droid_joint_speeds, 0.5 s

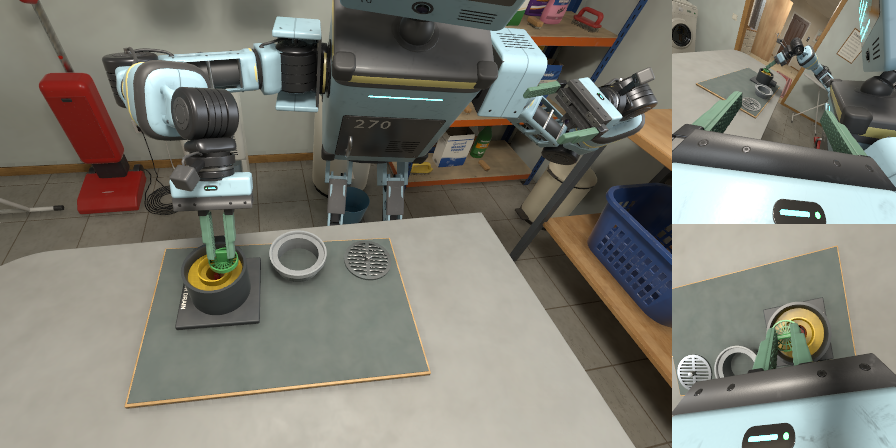R joints 125 70 -80 114 -101 79 39, 545 -355 143, 49 5 -87, 10 -99 0, 19. L joints 24 55 44 141 -44 62 -12, 311 242 279, 27 -96 -7, -93 -28 26, 110. Torso joints 367. Base. Camera 893 -223 590, -67 9 -73, 5 100 8

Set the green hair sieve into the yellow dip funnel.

[-0.12, 0.09, -0.02, -0.01, -0.06, -0.14, -0.08, 1.00, 0.00, 0.00, 0.00, 0.00, 0.00, 0.00, 0.00, 0.00, 0.000, 0.000, 0.000, 0.000]
